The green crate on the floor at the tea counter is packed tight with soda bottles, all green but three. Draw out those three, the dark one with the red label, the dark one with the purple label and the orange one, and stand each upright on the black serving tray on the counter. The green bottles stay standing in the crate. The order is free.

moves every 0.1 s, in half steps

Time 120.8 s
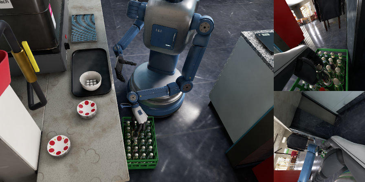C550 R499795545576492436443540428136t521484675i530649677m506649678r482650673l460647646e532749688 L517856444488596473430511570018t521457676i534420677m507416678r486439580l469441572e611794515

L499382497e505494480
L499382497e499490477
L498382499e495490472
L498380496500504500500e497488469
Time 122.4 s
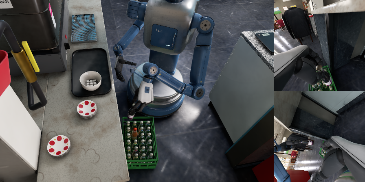C550 R499795545576492435443540428136t521484675i530648677m506649678r482650673l460647646e532749688 L510772443462592496488500599017t521457676i534420677m507416678r486439580l469441572e624780485

L482384515502526504500e478442425
L480382519503522502500e479420408
L482384520502518501500e474408407
L480384523503514499500e470402412
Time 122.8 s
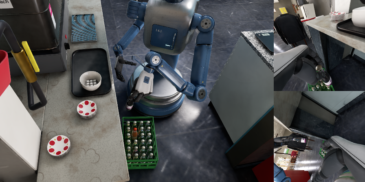C550 R499795545576492435443540428136t521484675i530648677m506649678r482650673l460647646e532749688 L506752447461592501501499600017t521457676i534420677m507416678r486439580l469441572e619765469

L481386526501512498500e464394418
L483394525501508498500e468390422
L484406523501506498500m501520490e479382424
L485410522501504498500e487368426
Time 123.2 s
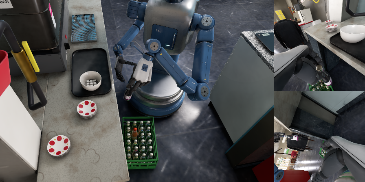C550 R499795545576492435443540428136t521484675i530649677m506649678r482650673l460647646e532749688 L503731452463593503507500600017t521457676i535420677m508416678r486439580l469441572e613743452

L487408523501504498500e489356434
L486406524501504498500e484352447
L482400527499502497500e479350456
L481394529499502497500e475348467
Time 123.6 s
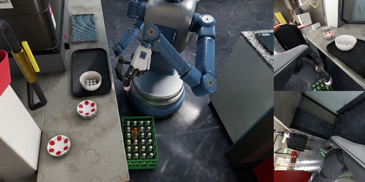C550 R499795545576492435443540428136t521484675i530648677m506649678r482650673l460647646e532749688 L499710458465594502509501600018t521457676i535420677m510415678r486439580l469441572e610713441

L478390531500502496500e465350480
L474388534498504495500e461358492
Re499500502 L467390534498506496500e458370501
L462390534497506498500e460380510
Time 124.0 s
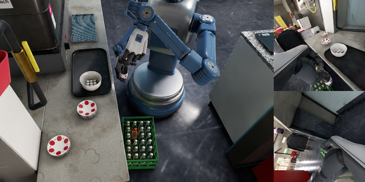C550 R499795545576492435443540428136t521484675i530648677m506649678r482650673l460647646e532749688 L493688465469595502512502599018t521457676i535420677m510415678r486439580l469441572e602684439

R502498501500500500500 L456396533498508496500e465374517
L451402534498510496500e479356525
L443408532497514498500e489346535
L432414530496516500500e490350545
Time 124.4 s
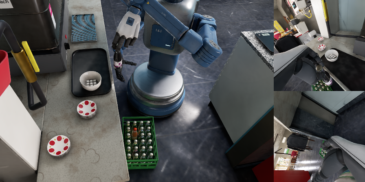C550 R499795545576492436443541428136t521484675i530648677m506649678r482650673l460647646e532749688 L483672472472596502519503598018t521457676i535420677m510415678r486439580l469441572e596655444

L418426527496520500500e484366553
L407442526495524502500e466406552
L397462520495526502500e446460538
L392482517495528504500e437488531
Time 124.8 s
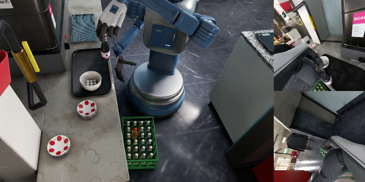C550 R499795545576492435443541428136t521484675i530648677m506649678r482650673l460647646e532749688 L461659478476597504537506593018t521457676i535420677m510415678r486439580l469441572e588634455

L387500512495530504500t506462485i495517493e448476535
L390512511495530504500e459460544
L398518509494528506500e465450549
L408526508496524507500e468456548
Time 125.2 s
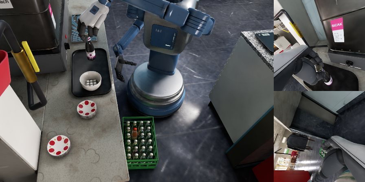C550 R499795545576492435443541428136t521484675i530649677m506649678r482650673l460647646e532749688 L438663480478597506556507583018t522457676i534420677m510415678r486439580l469441572e577626464

L432528503496518507500e477468537
L456532500497512505500e483490518
L480530498497506505500e493504501
L495526497e498512492
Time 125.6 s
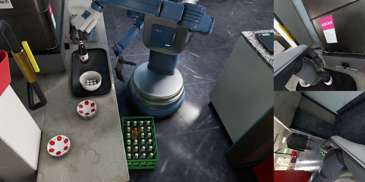C550 R499795545576492435443541428136t521484675i530649677m506649678r482650673l460647646e532748688 L429670481477597506562509578018t522457676i534420677m510415678r486439580l469441572e572622470

L503514499500500504500e502510492
L504504500
hold
hold
